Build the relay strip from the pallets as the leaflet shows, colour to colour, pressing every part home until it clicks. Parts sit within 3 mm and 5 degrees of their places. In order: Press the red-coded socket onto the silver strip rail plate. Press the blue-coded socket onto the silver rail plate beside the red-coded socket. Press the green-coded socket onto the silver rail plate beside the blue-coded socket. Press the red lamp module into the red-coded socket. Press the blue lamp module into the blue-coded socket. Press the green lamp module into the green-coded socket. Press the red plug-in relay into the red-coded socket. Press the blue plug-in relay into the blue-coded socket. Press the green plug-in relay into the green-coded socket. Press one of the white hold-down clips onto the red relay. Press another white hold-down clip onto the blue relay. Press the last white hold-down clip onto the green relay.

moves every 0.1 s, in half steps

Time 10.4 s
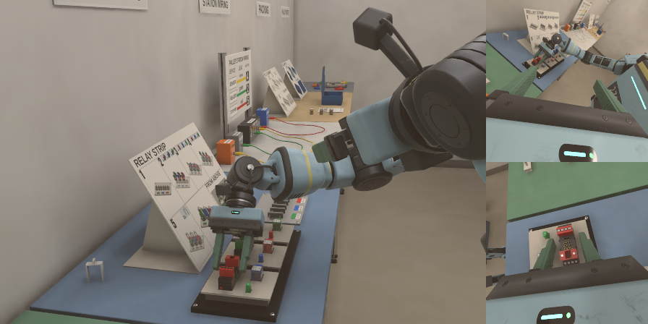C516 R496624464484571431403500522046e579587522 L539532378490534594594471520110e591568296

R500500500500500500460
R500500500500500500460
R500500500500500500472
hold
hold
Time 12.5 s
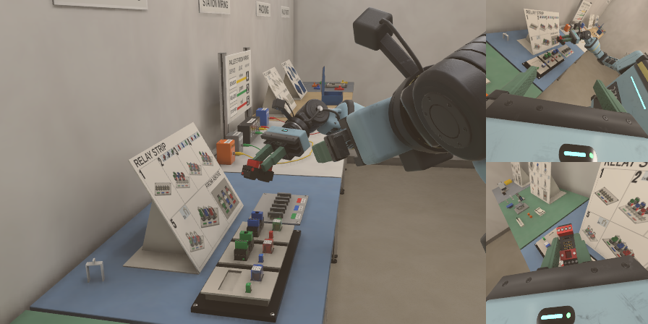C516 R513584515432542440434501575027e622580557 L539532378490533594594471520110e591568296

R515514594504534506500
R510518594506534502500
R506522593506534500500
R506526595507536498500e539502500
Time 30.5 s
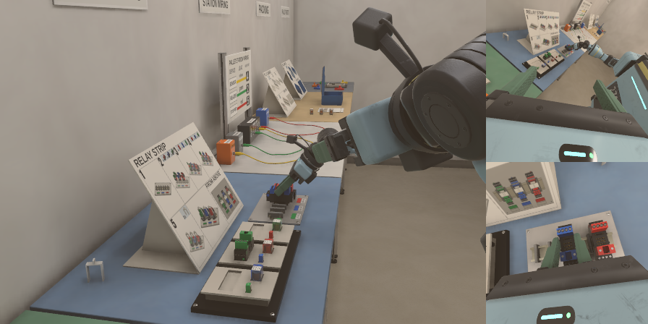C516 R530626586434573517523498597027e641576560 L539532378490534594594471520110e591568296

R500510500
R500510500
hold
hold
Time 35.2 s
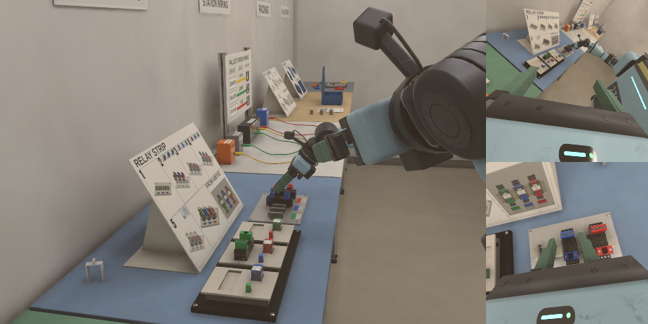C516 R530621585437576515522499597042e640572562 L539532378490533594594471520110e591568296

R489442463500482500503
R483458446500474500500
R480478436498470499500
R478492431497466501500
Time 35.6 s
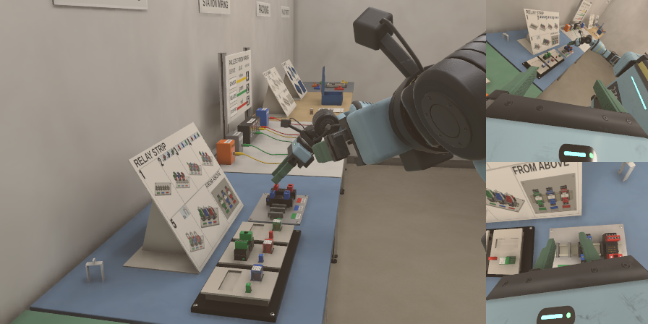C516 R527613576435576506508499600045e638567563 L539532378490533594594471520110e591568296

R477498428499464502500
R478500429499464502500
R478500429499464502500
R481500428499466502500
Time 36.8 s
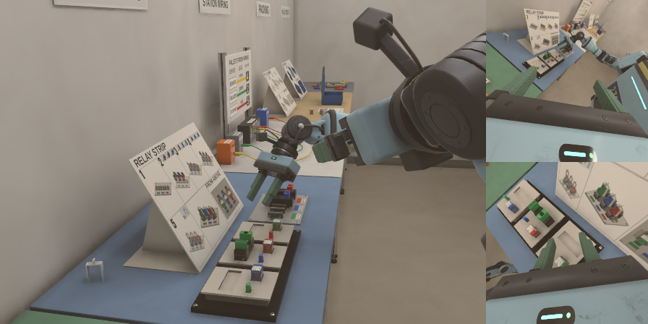C516 R512612526452573452430501571045e615578555 L539532378490534594594471520110e591568296

R482500431499466502500
R482500431499466502500
R482500431500466500500
R483500433500466500500
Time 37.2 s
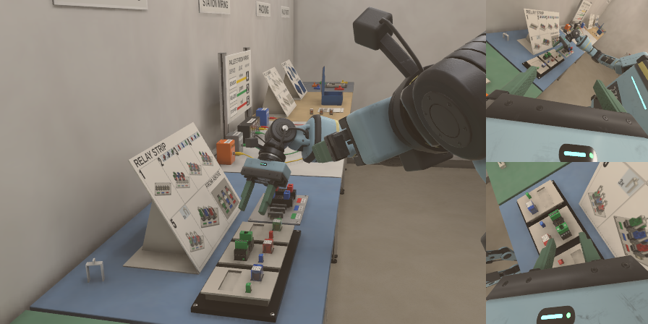C516 R508612511466573440413501550045e603581548 L539532378490534594594471520110e591568296

R483502435499466502500
R485506440499470502500
R486508447498474499500
R491514462500480500500
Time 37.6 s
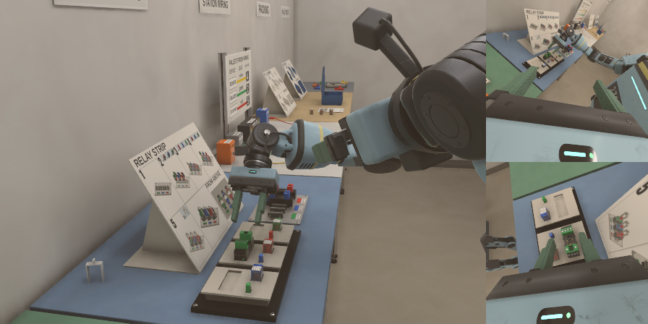C516 R504613497481572433404501528045e591582539 L539532378490534594594471520110e591568296

R495518479499488502500
R498512493
R499502497500500500500
R500500500
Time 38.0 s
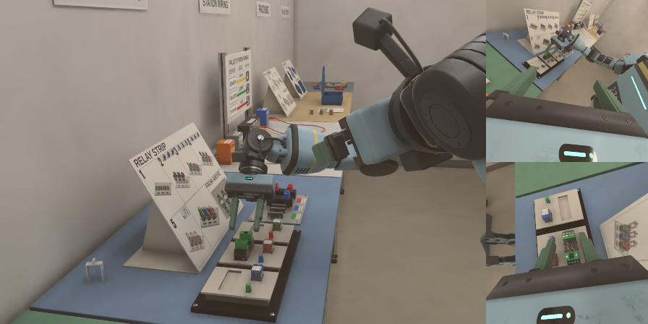C516 R504615495484571432403500522045e589583537 L539532378490534594594471520110e591568296

hold
hold
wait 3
R497510501
R497522501
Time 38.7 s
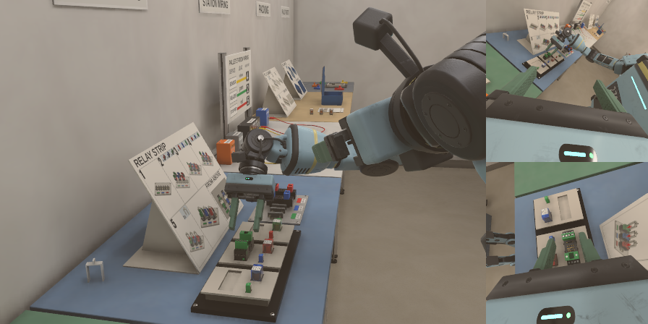C516 R504615495484572432403500523045e589583537 L539532378490534594594471520110e591568296

R498530499
R498532499
R500528500
R500522500
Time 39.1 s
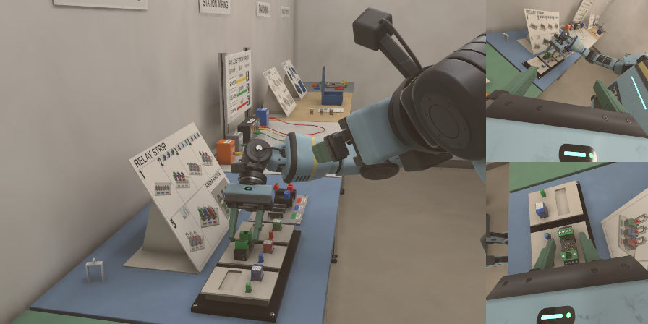C516 R503622495484571432403500522045e589585535 L539532378490534594594471520110e591568296

R500514500
hold
hold
R500498500500500500460
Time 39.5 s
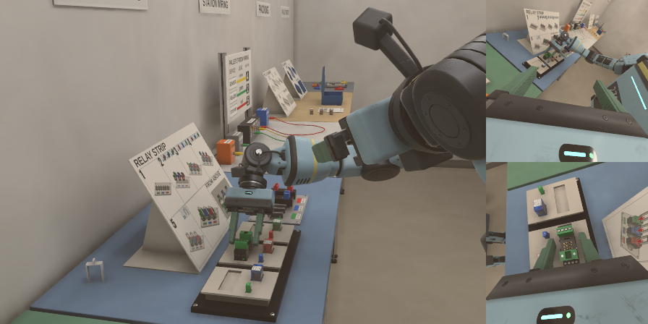C516 R503624494484572432403500522045e589585535 L539532378490534594594471520110e591568296

R500500500500500500460
R500500500500500500463
hold
hold
hold
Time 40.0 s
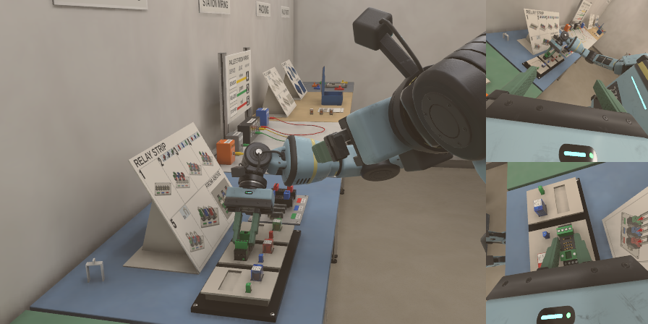C516 R503624494484572432403500522027e589585535 L539532378490534594594471520110e591568296

R500484500
R501466503500502500500e502496507
R506450513499508502500e516496519
R513446522498514506500
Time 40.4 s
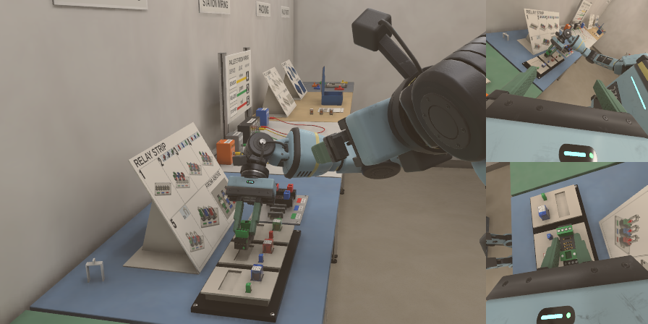C516 R504616496481571433404499527027e590585537 L539532378490533594594471520110e591568296

R519442529496520511500
R522446530494524515500
R522450530493526519500
R519454529493528519500
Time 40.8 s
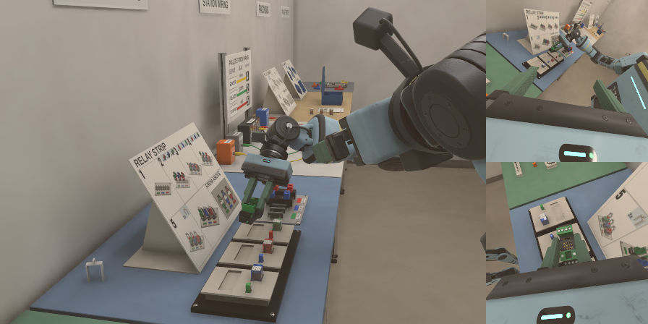C516 R509604503459565436411489545027e604584547 L539532378490533594594471520110e591568296

R509466525493530517500
R502480522492532514500
R493494519493534512500
R487504516494534509500
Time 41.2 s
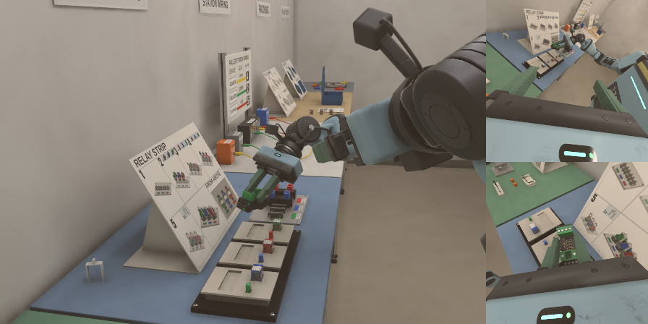C516 R509601508440558445425483564027e616583553 L539532378490533594594471520110e591568296

R482514519496536505500e521516495
R480520522495536502500
R485526528496536500500
R489530539496538499500
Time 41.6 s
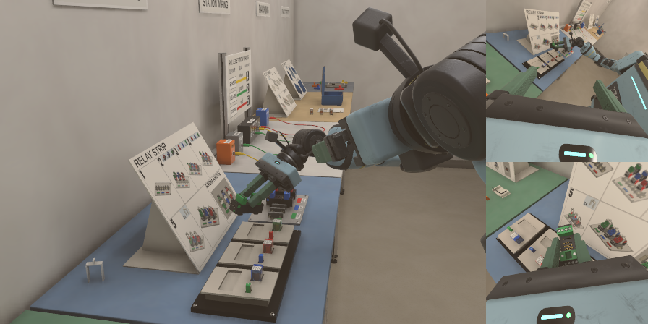C516 R505606514425555464449485584027e620587552 L539532378490534594594471520110e591568296

R497528552495538496500
R506526567494536493500
R520522581495534491500
R530516593495534490500
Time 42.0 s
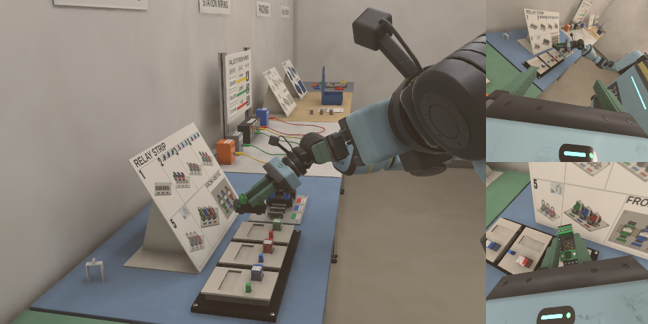C516 R507611530420558483473490596027e626589551 L539532378490533594594471520110e591568296

R538510601494534489500
R543508603494534487500
R547506600494532487500
R547506598494532489500
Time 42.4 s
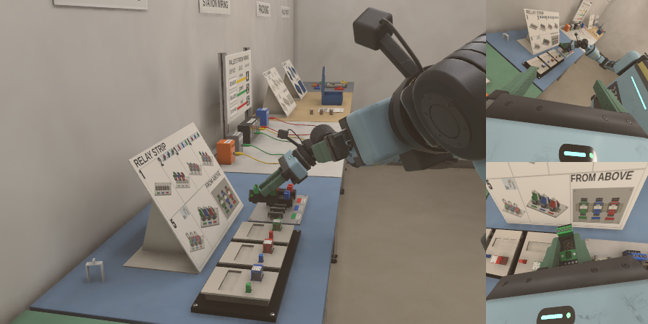C516 R517613553424565500498497600027e635586555 L539532378490533594594471520110e591568296

R545512589494532487500
R539522576494530487500
R530534559495528490500
R521542545497524492500
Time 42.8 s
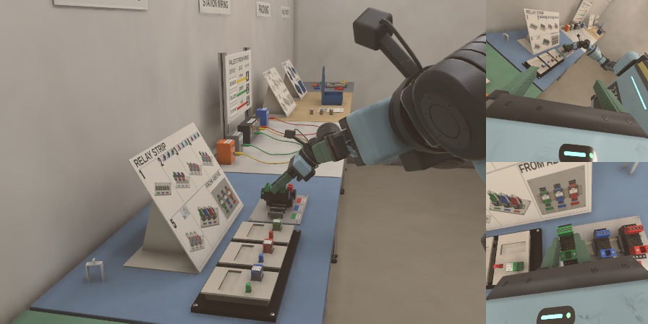C516 R526619568431571514520500598027e640586555 L539532378490533594594471520110e591568296

R509542525
R502536507500504500500
R500520500
hold
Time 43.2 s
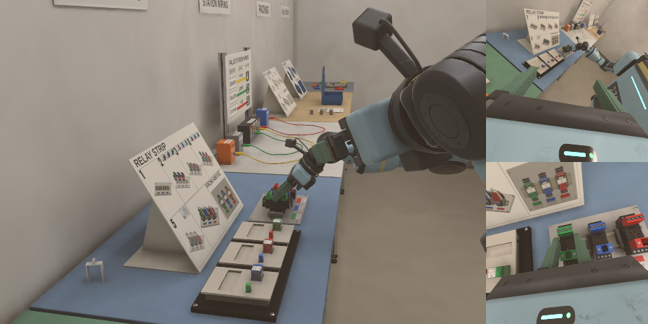C516 R526625570432572516524500597027e640589553 L539532378490534594594471520110e591568296

R501500498
hold
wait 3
R498500499501500498500
R498502499501500496500
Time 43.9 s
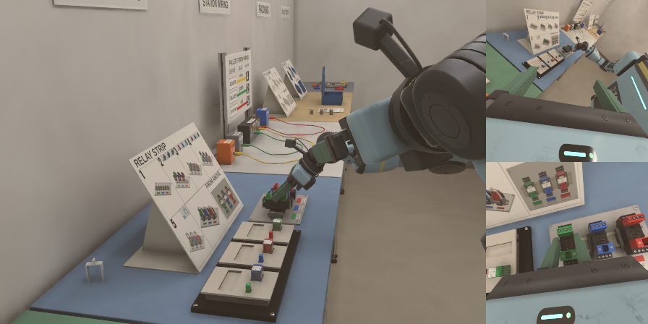C516 R526625570433572517524500597027e640589553 L539532378490534594594471520110e591568296

R498508499
R500514500
R500514500
R500510500501500498500
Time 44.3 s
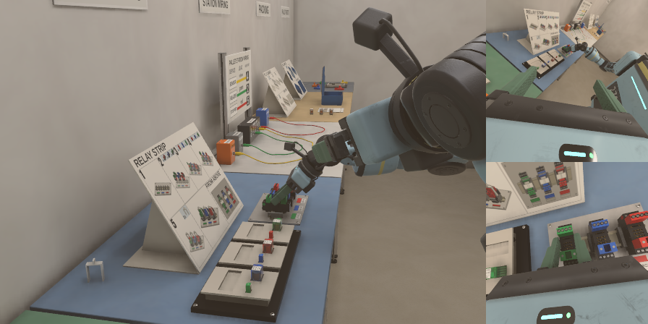C516 R526627570433573517524499597027e639589552 L539532378490534594594471520110e591568296

hold
hold
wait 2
R502510501500500500500
R502514501
